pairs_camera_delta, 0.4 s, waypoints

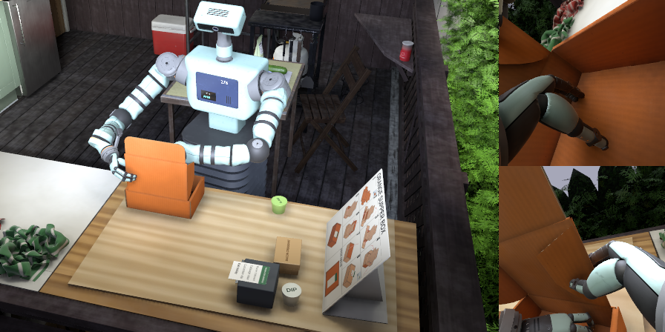R -403 32 1889, 88 46 6, -23 54 -81, 3, tips 13 32 103, 17 47 104, 4 48 105. L -351 125 1998, -4 84 55, 79 -30 53, 71, tips 13 3 105, 17 -79 106, 3 -83 105. Base. Camera 1263, 4 -83 -56

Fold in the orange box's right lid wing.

R: position x=-6 y=-2 z=+6 rotation rx=+0.1 ry=+0.1 rz=+0.0 grip=+1 thumb thumb_x=+0 thumb_y=-1 thumb_z=+0 index index_x=+0 index_y=+1 index_z=+0 middle middle_x=+0 middle_y=+2 middle_z=+0 | L: position x=+1 y=+9 z=+5 rotation rx=+0.7 ry=+0.2 rz=-0.5 grip=-17 thumb thumb_x=+0 thumb_y=-14 thumb_z=+1 index index_x=+0 index_y=+7 index_z=+1 middle middle_x=+0 middle_y=+5 middle_z=+0 | base forward=+0 left=+0 turn_left=+0.0
